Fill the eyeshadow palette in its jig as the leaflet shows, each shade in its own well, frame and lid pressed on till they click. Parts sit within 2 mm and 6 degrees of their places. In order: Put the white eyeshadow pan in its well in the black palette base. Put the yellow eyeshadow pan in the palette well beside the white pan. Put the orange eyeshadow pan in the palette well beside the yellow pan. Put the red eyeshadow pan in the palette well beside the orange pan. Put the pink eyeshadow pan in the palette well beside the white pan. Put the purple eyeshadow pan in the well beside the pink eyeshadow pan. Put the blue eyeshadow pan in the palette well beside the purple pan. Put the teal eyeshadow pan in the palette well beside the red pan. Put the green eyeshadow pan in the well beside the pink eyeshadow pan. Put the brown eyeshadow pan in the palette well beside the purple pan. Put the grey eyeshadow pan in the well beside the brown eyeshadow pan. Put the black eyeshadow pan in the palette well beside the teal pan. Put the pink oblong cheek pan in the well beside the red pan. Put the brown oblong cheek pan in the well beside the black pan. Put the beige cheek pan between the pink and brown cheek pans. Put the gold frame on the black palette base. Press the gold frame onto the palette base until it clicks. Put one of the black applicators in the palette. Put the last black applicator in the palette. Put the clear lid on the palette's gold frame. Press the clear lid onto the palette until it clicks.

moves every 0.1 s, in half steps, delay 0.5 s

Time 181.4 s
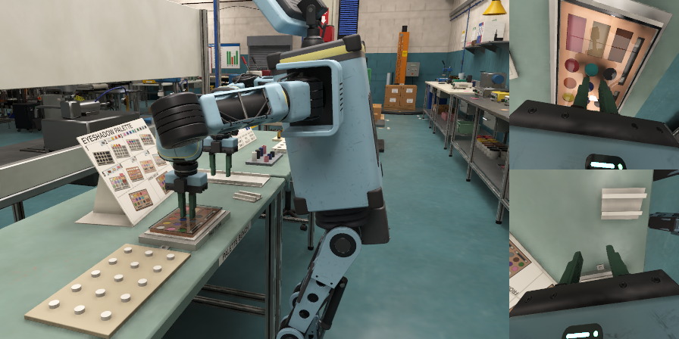C516 R474598571500600496595499469044e493529646 L455613512500600501596501470018e466533440

L500520500
L500522500
L500522500
L500524500
R497500501
hold
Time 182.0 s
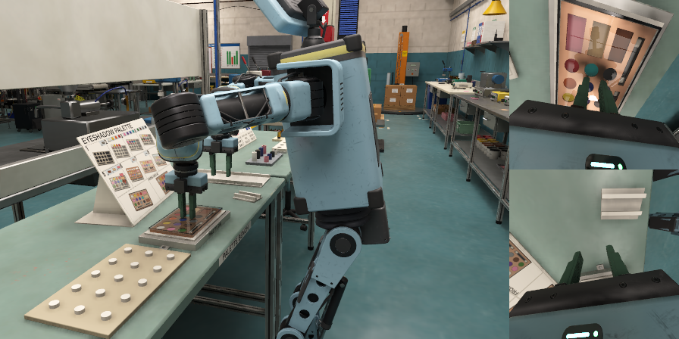C516 R474598571500600496595499469044e493528646 L455613512499600501596501470018e466533440

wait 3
L500504500
L500480500
L503442499
R500498500500500500540 L509408497500500500540
R502500501500500500540 L522402493500500500540
R500502500500500500539 L528412490500500500540e519462479
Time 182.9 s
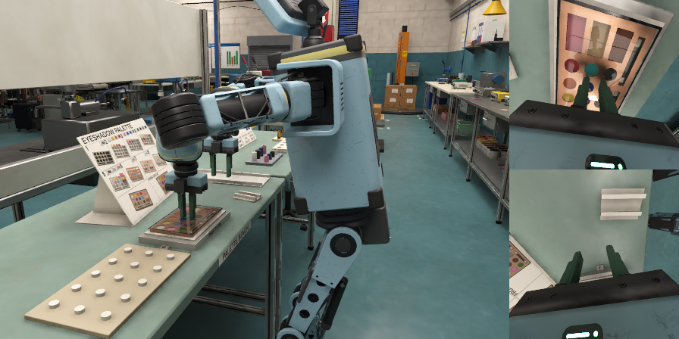C516 R475598571500600496595499469044e493529646 L455613512500600500596501470018e466533440

L528434490500500500540
L523458491498500499540
L513482494
hold
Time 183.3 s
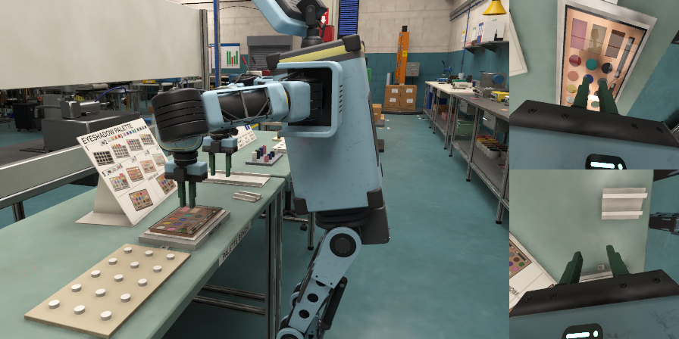C516 R474598571500600496595499469066e493529647 L457597511499600501595501470035e469527436

L500500500501500498500
hold
hold
hold
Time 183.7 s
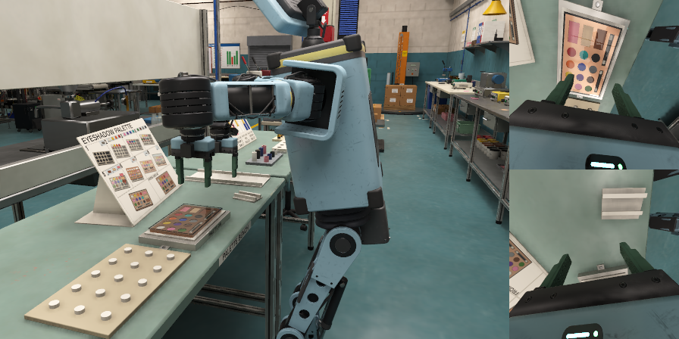C516 R474598571500600496595499469090e493529646 L462586510499600500596501470090e472523434

hold
hold
hold
hold
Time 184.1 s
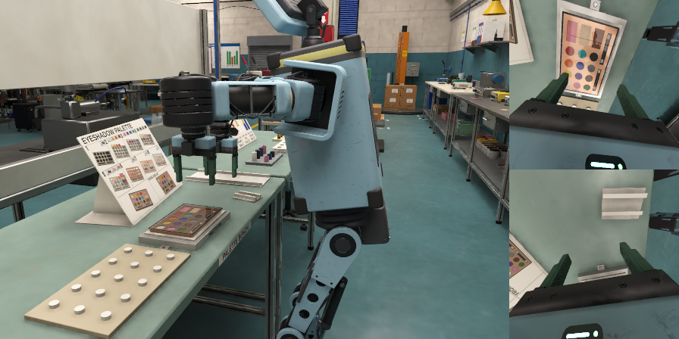C516 R474598571500600496595499469090e493529646 L462586510500600501596500470090e472523433

hold
hold
hold
hold
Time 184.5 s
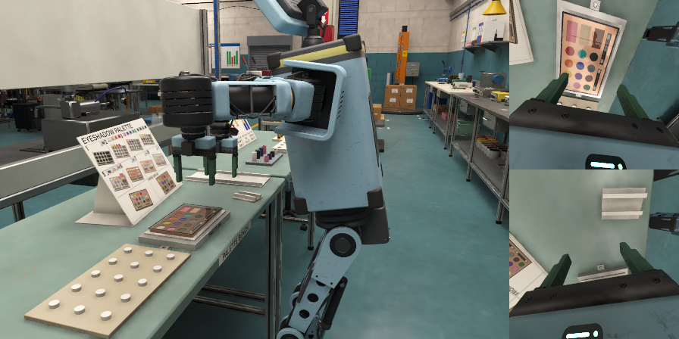C516 R474598571500600496595499469090e493529646 L462586510500600501596500470090e472523433

hold
hold
hold
hold
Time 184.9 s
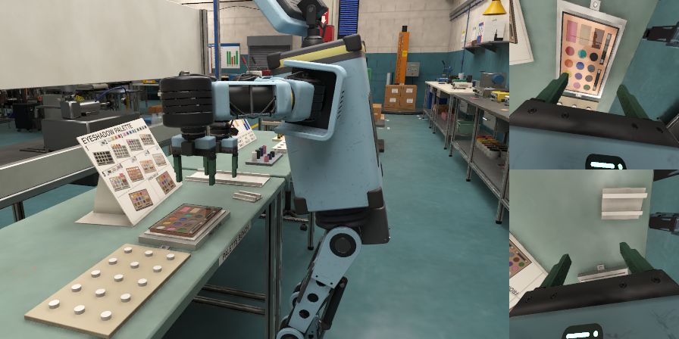C516 R474598571500600496595499469090e493529646 L462586510500600501596500470090e472523433

done
